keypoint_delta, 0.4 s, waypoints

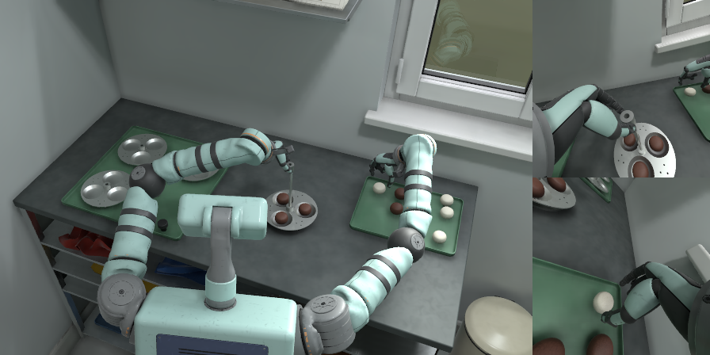R 346 1097 1169, 0 100 0, -62 0 79, 36, tips 12 5 104, 13 72 105, 5 37 62. L 57 957 1071, 48 88 1, 1 0 -100, 9, tips 14 -23 105, 13 -51 105, 5 -38 53. Base. Camera 1155, 0 68 73, 100 0 0

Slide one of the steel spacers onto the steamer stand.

R499499500503501497497501504t500500500i500500500m500500499 L503588500502500509502500490t501487497i502512496m500500500 B500500500
